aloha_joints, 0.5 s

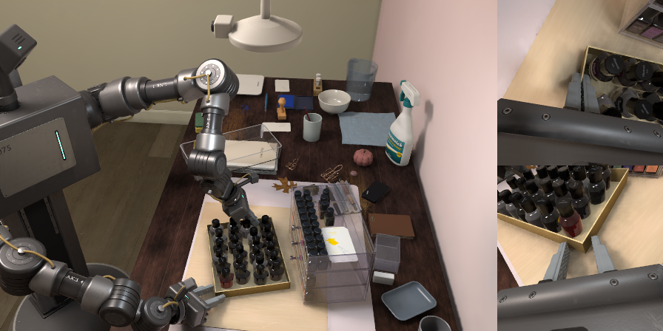R joints 77 -8 -100 32 -22 43 -118, 661 174 20, -1 90 -44, 100 2 0, 35. L joints -65 145 37 110 -66 -19 35, 545 435 24, 30 44 -85, 82 -57 -1, 2. Torso joints 622. Camera 1289 -300 1049, -57 55 -61, 70 72 -1
[-1.141, 2.539, 0.649, 1.912, -1.157, -0.331, 0.613, 0.01, 1.335, -0.141, -1.740, 0.551, -0.390, 0.757, -2.066, 0.32, 0.622]

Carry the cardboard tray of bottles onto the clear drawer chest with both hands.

[-1.105, 2.558, 0.677, 1.929, -1.191, -0.297, 0.636, 0.00, 1.364, -0.111, -1.711, 0.642, -0.414, 0.711, -2.053, 0.31, 0.622]
